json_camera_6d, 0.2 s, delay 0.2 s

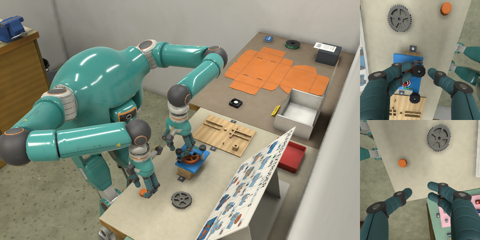R -116 213 1005, -2 77 64, 75 43 -49, 29, tips 0 -24 145, 12 22 146, -12 23 146. L -5 105 1144, -1 77 64, -90 -28 33, 30, tips 0 24 145, 12 -23 146, -12 -23 147. Base. Camera 1783, 1 -77 -64
{"right": {"position": [-0.116, 0.213, 1.005], "rotation": [0.656, -0.476, 0.585, 0.755, 0.432, -0.494], "gripper": 0.029, "thumb": [0.000, -0.024, 0.145], "index": [0.012, 0.022, 0.146], "middle": [-0.012, 0.023, 0.146]}, "left": {"position": [-0.005, 0.105, 1.144], "rotation": [-0.437, 0.571, -0.695, -0.899, -0.283, 0.333], "gripper": 0.030, "thumb": [0.000, 0.024, 0.145], "index": [0.012, -0.023, 0.146], "middle": [-0.012, -0.023, 0.147]}, "base": [0.000, 0.000, 0.000]}

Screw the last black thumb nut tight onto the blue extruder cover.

{"right": {"position": [-0.116, 0.213, 1.004], "rotation": [0.656, -0.476, 0.585, 0.754, 0.432, -0.494], "gripper": 0.030, "thumb": [0.000, -0.024, 0.145], "index": [0.012, 0.023, 0.146], "middle": [-0.012, 0.023, 0.146]}, "left": {"position": [-0.005, 0.106, 1.143], "rotation": [0.407, 0.584, -0.702, -0.913, 0.254, -0.319], "gripper": 0.029, "thumb": [0.000, 0.024, 0.145], "index": [0.012, -0.023, 0.146], "middle": [-0.012, -0.022, 0.147]}, "base": [0.000, 0.000, 0.000]}
